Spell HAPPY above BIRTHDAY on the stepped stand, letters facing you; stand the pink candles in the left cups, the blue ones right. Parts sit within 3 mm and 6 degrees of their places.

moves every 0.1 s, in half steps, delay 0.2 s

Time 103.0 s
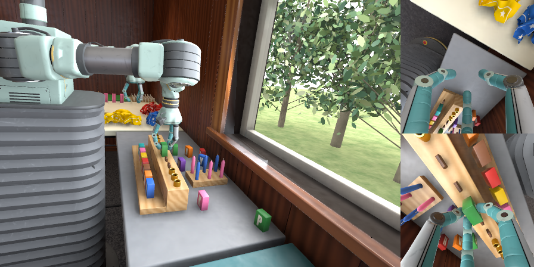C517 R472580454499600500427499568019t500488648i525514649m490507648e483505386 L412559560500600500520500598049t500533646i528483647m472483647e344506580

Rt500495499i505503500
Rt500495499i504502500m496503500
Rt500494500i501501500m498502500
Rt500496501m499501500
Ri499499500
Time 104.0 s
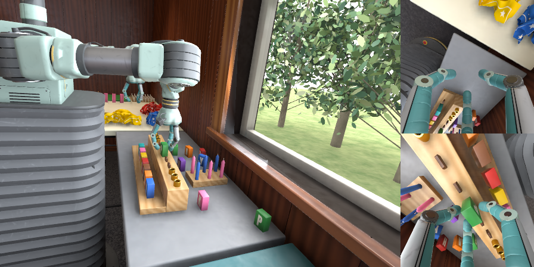C517 R472580454499600500427499568034t500478647i530516649m484510648e483504386 L412559560500600500520500598049t500533646i528483647m472483647e344506580

R544420528500486497500t500501500i500501499
R570460544500480500500t500502500i501502499
R584510553500476500500i502502499m499500500
R579564549500474500500i501501498m499500499
R565596540501474498500
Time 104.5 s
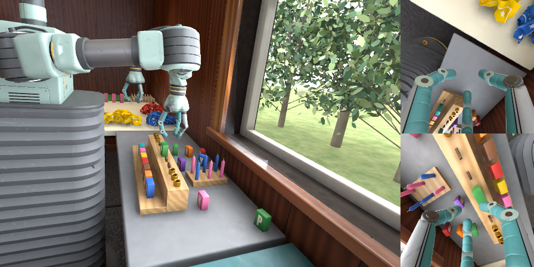C517 R479569459500600500422500563033t500480647i530517648m484510648e482497389 L412559560500600500520500598049t500533646i528483647m472483647e344506580

R542602524500478497500i500500499
R524592512500484497500
R510566503500490497500
R503540500501494498500
R501518498
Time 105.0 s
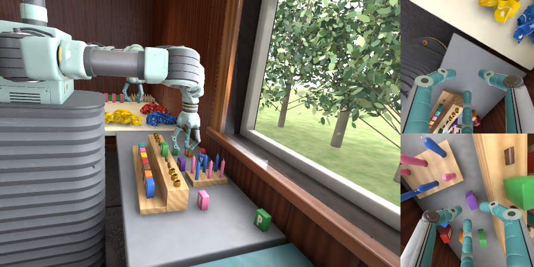C517 R490588466500600499413500550034t500480647i531518647m483510647e482509399 L412559560500600500520500598049t500533646i528483647m472483647e344506580

hold
hold
hold
hold
R497510497
R497524497
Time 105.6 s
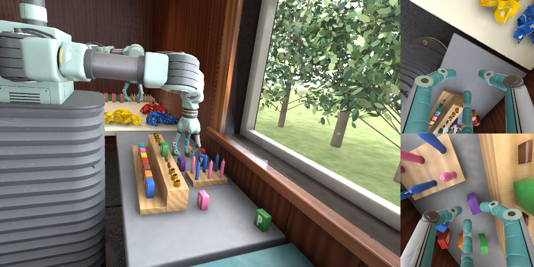C517 R491591466501600500413501549034t500480647i531518647m483510647e482511399 L412559560500600500520500598049t500533646i528483647m472483647e344506580

R497536497
R497538497
R497532497
R497526497
hold
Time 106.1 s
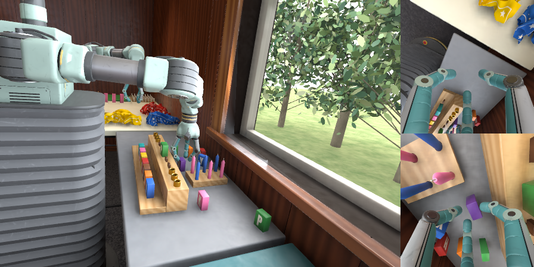C517 R490596466500600500413500549034t500480647i531518647m483510647e482514400 L412559560500600500520500598049t500533646i528483647m472483647e344506580

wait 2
Ri501501500
Ri502501500
hold
Rt500506499i499500500m504498500
Ri497498501
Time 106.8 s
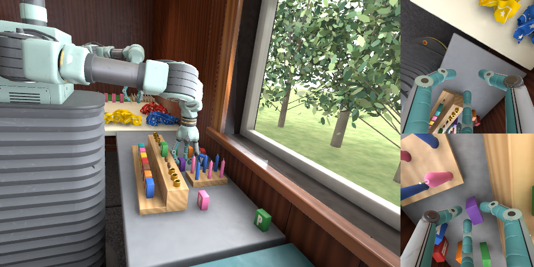C517 R490599466500600500413500549034t500480647i531518646m483510647e482516400 L412559560500600500520500598049t500533646i528483647m472483647e344506580

R500498497t500505500m504497500
hold
hold
Ri499500500
hold
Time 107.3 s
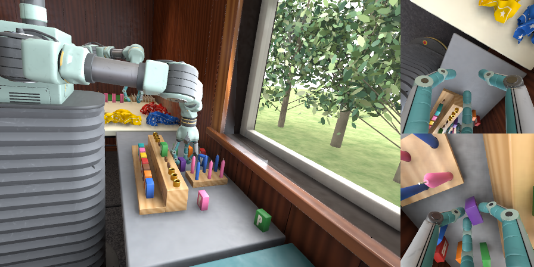C517 R490599466501600500413501549024t500487647i528516647m488507647e482516400 L412559560500600500520500598049t500533646i528483647m472483647e344506580

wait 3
Ri496498501
Ri496497501
Ri495497500
Ri494496499
Ri493496499m501500500
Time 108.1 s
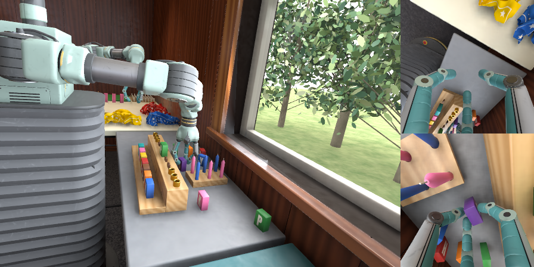C517 R490599466501600500413501549022t500487647i526515648m488507647e482516400 L412559560500600500520500598049t500533646i528483647m472483647e344506580

Rt500500499i494496498
Rm503502499
Rm504502499
Rt500501499m505503499
Rt500502499
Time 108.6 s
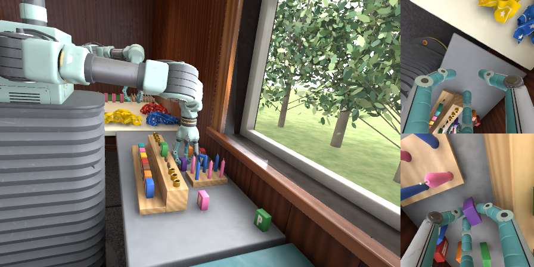C517 R490599466501600500413501549021t500486647i524513648m487506647e482516400 L412559560500600500520500598049t500533646i528483647m472483647e344506580

hold
hold
R497478497
R496456499
R494430501500502500500
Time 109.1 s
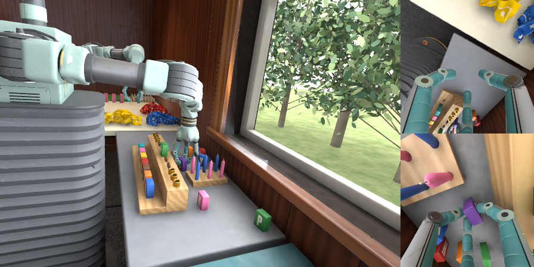C517 R490599466501600500413501549021t500487646i525513648m489507647e482516400 L412559560500600500520500598049t500533646i528483647m472483647e344506580

R487414503499504502500
R466400513500508503500
R439392528500510503500
R411400543500512503500
R392414554499514502500
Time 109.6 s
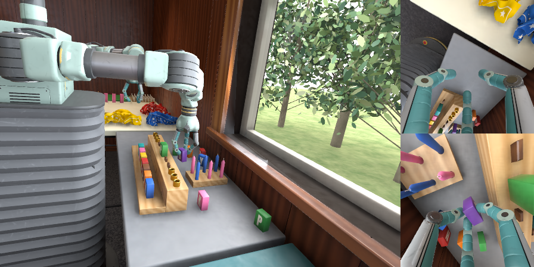C517 R487585468500600500414500551021t500487646i525513648m489508647e482506400 L412559560500600500520500598049t500533646i528483647m472483647e344506580

R377434559497516503500
R369452566497516503500e477472582
R363472566499514504500
R363488566500514503500
R368514563500514503500
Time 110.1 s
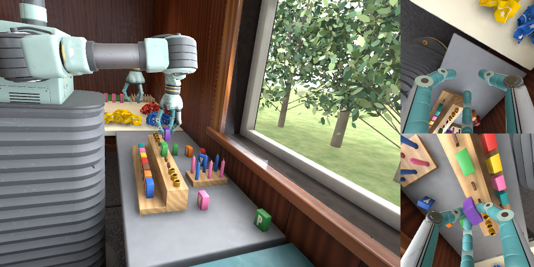C517 R465570479498600499419499559021t500487646i525513648m489508647e478498413 L412559560500600500520500598049t500533646i528483647m472483647e344506580

R382538556500514503500
R416558540
R450568521500506503500
R479572506
R493568499
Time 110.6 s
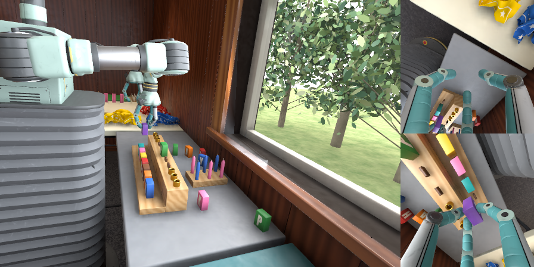C517 R443574490497600499425498566021t500487646i525513648m489508647e473503427 L412559560500600500520500598049t500533646i528483647m472483647e344506580

R497552497
R497534497
hold
hold
hold
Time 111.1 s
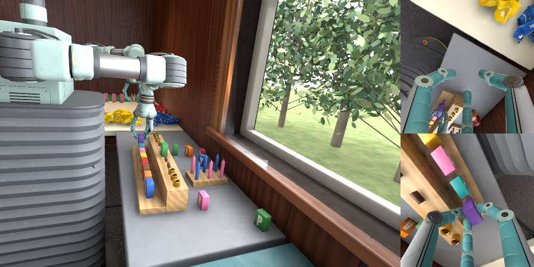C517 R441587491496600499425498567021t500487646i525513648m489508647e472512430 L412559560500600500520500598049t500533646i528483647m472483647e344506580

hold
hold
R497500497503504497500
R495502496504506495500
R495508496
R495512496
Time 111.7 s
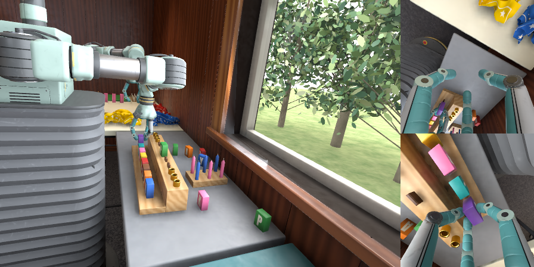C517 R441588491497600499426498567021t500487646i525513648m489508647e472513430 L412559560500600500520500598049t500533646i528483647m472483647e344506580

R497518497501502498500
R497524497
R500524497
R500522497
R500514497
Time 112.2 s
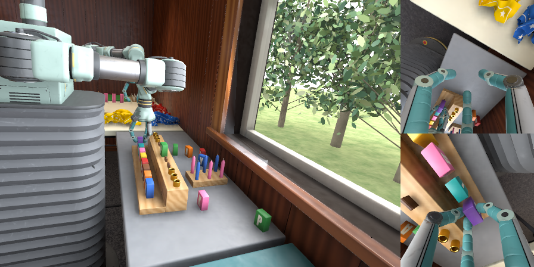C517 R440591491498600501427498569021t500487646i525513648m489508647e472515430 L412559560500600500520500598049t500533646i528483647m472483647e344506580

hold
hold
hold
Rt500494500i505503500m496502500
Rt500495499
Rt500495499
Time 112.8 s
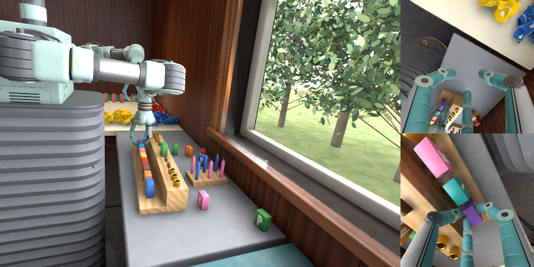C517 R440594491498600501427498569021t500487646i525513648m489508647e472517430 L412559560500600500520500598049t500533646i528483647m472483647e344506580

Rt500499500i504502500m496503500
Rt500500501i502502499m498501500
hold
Rt500500501i500501499m500499500
hold
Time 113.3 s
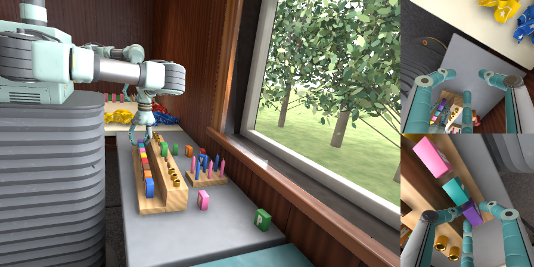C517 R440594491498600501427498569033t500482646i531517648m484510647e472517430 L412559560500600500520500598049t500533646i528483647m472483647e344506580

hold
R498478499
R498456499
R498438499
R504432498
R531436500501500496500
R564446501502500491500
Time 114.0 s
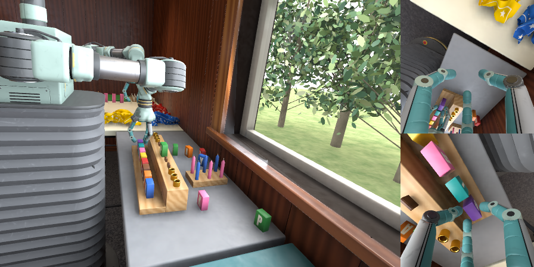C517 R440588491498600501427498569032t500481646i531517647m484510647e473512430 L412559560500600500520500598049t500533646i528483647m472483647e344506580

R597458504503500487500
R619472506504500485500
R631482507504500483500
R636488508504500483500
R637494506504500483500
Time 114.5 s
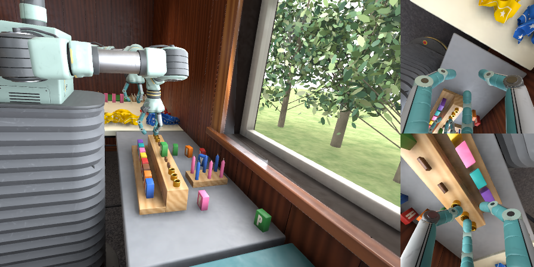C517 R456579493505600502427502569032t500481646i531517647m484510647e474504425 L412559560500600500520500598049t500533646i528483647m472483647e344506580

R636500508505498481500
R636508508505498481500
R636514508505500481500
R635524509505500481500
R627532508505500481500
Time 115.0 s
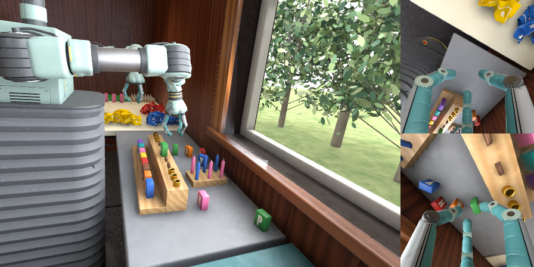C517 R481579495515599505427508568032t500481646i531517647m484510647e475504423 L412559560500600500520500598049t500533646i528483647m472483647e344506580

R607540508504500483500
R580546506503500487500
R549538504
R524528502
hold
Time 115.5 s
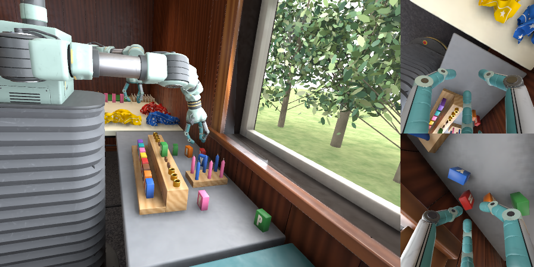C517 R506587497527596508429514569032t500481646i531517647m484510647e474513426 L412559560500600500520500598049t500533646i528483647m472483647e344506580

hold
R500500497
hold
hold
hold
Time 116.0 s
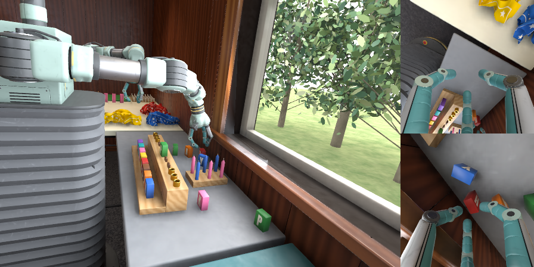C517 R509590498528596508429515569032t500481646i531517647m484510647e474514427 L412559560500600500520500598049t500533646i528483647m472483647e344506580

R503500497501494498500
R507504498503488500500
R510512498503488500500
R507520498
R506528499
R506532499
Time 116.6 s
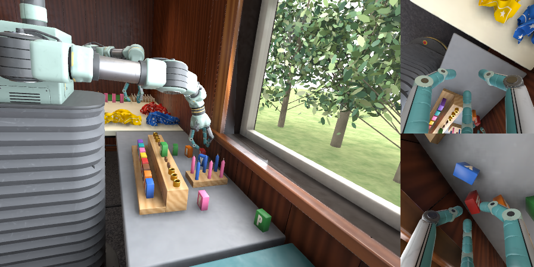C517 R510591498528596510426515565032t500481646i531517647m484510647e474516426 L412559560500600500520500598049t500533646i528483647m472483647e344506580

R506530499
R506524499
R501514498
hold
hold
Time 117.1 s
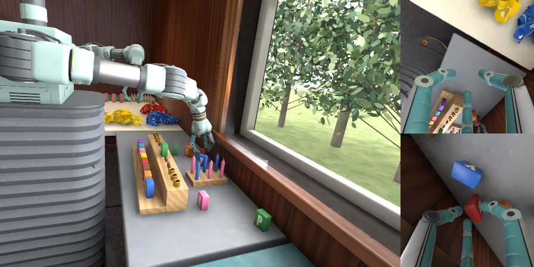C517 R511597498527596511425514565032t500481646i531517647m484510647e473521428 L412559560500600500520500598049t500533646i528483647m472483647e344506580

hold
Rt500505500i495497500m504498500
Ri496498501
Ri496498501m504497500
Ri495498500
Ri495498500m501499500
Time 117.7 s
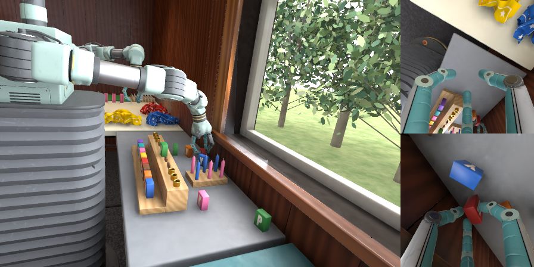C517 R511598498527596511425514565025t500486646i528516648m487508647e473521428 L412559560500600500520500598049t500533646i528483647m472483647e344506580

Ri495498500m502500500
Rt500501500i495497500
Ri494497499m504500499
Rt500502500m504501498
Ri495497499m505501498
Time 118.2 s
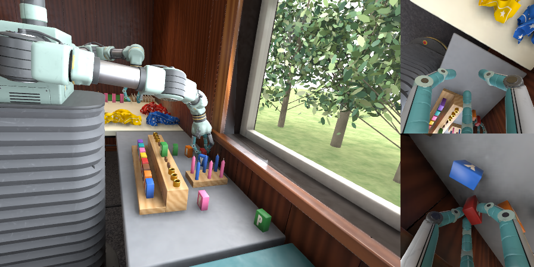C517 R511598498527596511425514565022t500486647i525515649m487507647e473521428 L412559560500600500520500598049t500533646i528483647m472483647e344506580

Rm504502498
hold
hold
R491470495
R482440490499500502500
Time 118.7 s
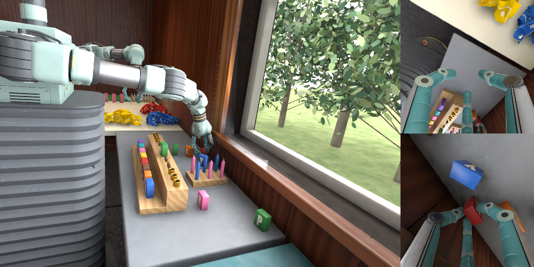C517 R511598498527596511425514565021t500487647i526515649m489507646e473521428 L412559560500600500520500598049t500533646i528483647m472483647e344506580

R460408483498500506500
R435392472497502510500
R408396461494502513500
R389408453495502516500
R375428444493502518500
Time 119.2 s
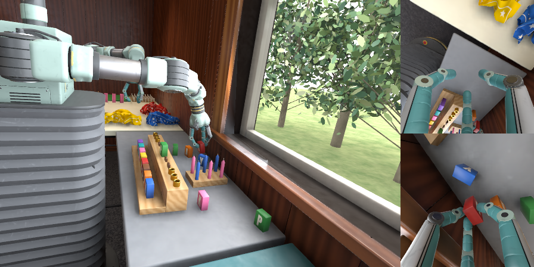C517 R507587497525596510425513565021t500487647i526514649m489508646e475512424 L412559560500600500520500598049t500533646i528483647m472483647e344506580

R368444441493504518500
R362460439492504519500
R362476439493502518500e506476471
R377496446493502515500e504490483
R399512456494502513500
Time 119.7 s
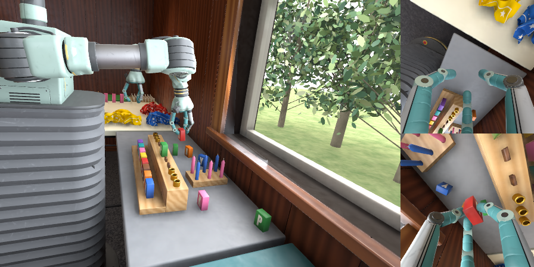C517 R480572485514599505425507566021t500487647i526514649m489508646e478498413 L412559560500600500520500598049t500533646i528483647m472483647e344506580

R434520470
R466518482
R486512491
hold
hold
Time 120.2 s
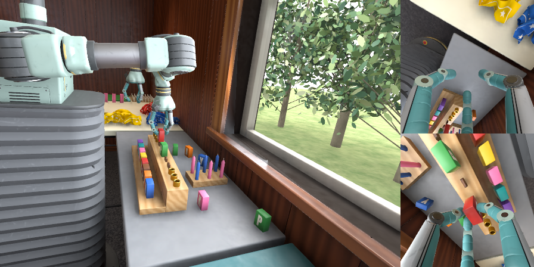C517 R464575479507600502425504567021t500487647i526514649m489508646e479500412 L412559560500600500520500598049t500533646i528483647m472483647e344506580

hold
hold
R497502497500502500500
R497510497498506499500
R498516496
R498520496
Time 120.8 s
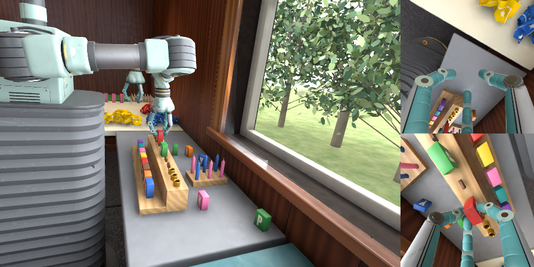C517 R464576479507600502426504567021t500487647i526514649m489508646e479500412 L412559560500600500520500598049t500533646i528483647m472483647e344506580

R500518497
R500516497
R500510497
hold
hold
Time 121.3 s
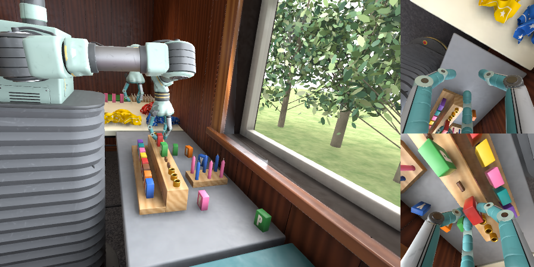C517 R464580478507600501427505568021t500487647i526514649m489508646e479503413 L412559560500600500520500598049t500533646i528483647m472483647e344506580

hold
Rt500496499i506503500m496502500
Ri505503500
Rt500495499i505503500
Rt500494500m496502500
Rt500497501i501501499m497501501
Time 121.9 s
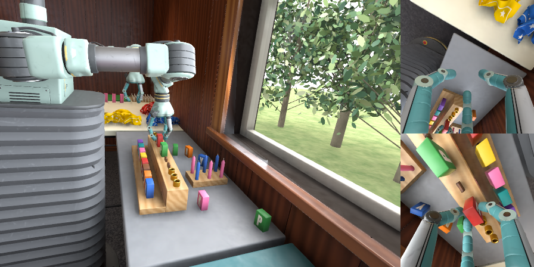C517 R464580478507600501427505568028t500484646i530517649m487509646e479503413 L412559560500600500520500598049t500533646i528483647m472483647e344506580

Ri501501499m498500501
Ri501501499
Rt500501500i500500499
Ri500500499
Ri499500499
Ri500500499
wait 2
R498472499
R502448501
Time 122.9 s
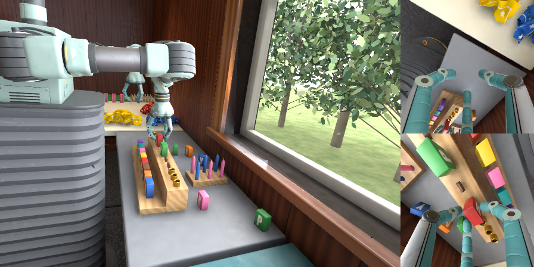C517 R464580478507600501427505568033t500481647i531518647m483510647e479503413 L412559560500600500520500598049t500533646i528483647m472483647e344506580

R523432519500494500500
R549436538502488501500
R573468559502484501500
R588502569502482501500
R593536573500480500500
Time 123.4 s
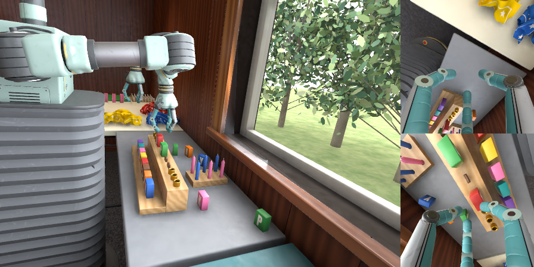C517 R470570484507600502424504565033t500481647i531518647m483510647e478497415 L412559560500600500520500598049t500533646i528483647m472483647e344506580

R593554573501480498500
R590568571503480500500
R583574565503482500500
R569574554503484500500
R551568539501486498500
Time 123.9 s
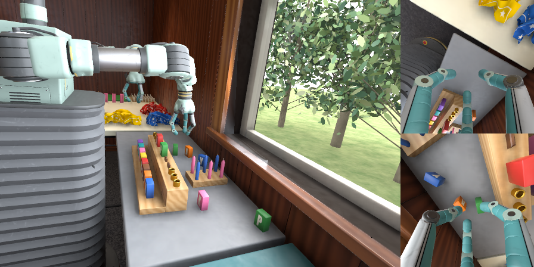C517 R488581499505600503416503554033t500481647i531518647m483510647e473507429 L412559560500600500520500598049t500533646i528483647m472483647e344506580

R531552522
R514534509
hold
hold
hold
